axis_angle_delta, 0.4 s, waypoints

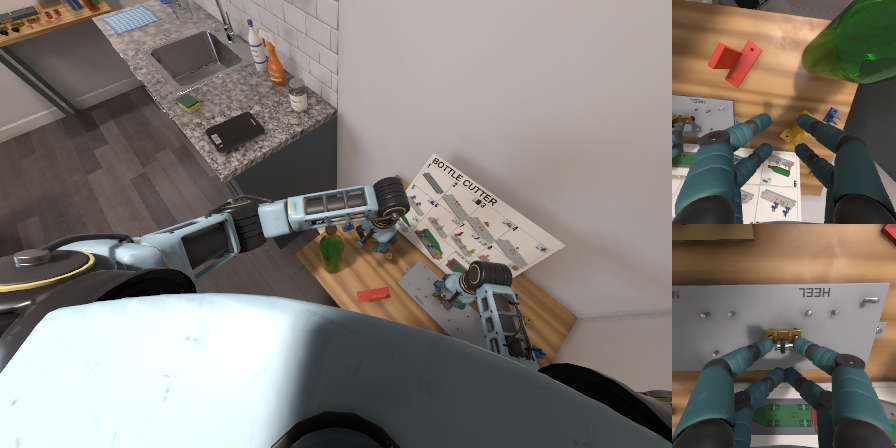R 314 -310 59, -1 0 -100, 59 81 -1, 20, tips 19 -19 131, 19 17 131, -19 6 130, -19 -6 131. L 383 -40 199, 1 1 -100, 51 86 1, 26, tips 18 21 131, 19 -21 131, -19 -21 131, -19 20 131. Base. Camera 114 12 804, 44 10 -89, 22 -98 0

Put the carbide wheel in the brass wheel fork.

right position: 0.0 0.0 -0.4; gripper: 0.5; thumb: 0.0 0.6 -0.2; index: 0.0 -1.0 -0.3; middle: 0.0 -0.9 -0.4; ring: 0.0 0.9 -0.4
left thumb: 0.0 0.0 0.0; index: 0.0 0.0 0.0; middle: 0.0 -0.1 0.0; ring: 0.0 0.0 0.0
base: 0.0 0.0 0.0
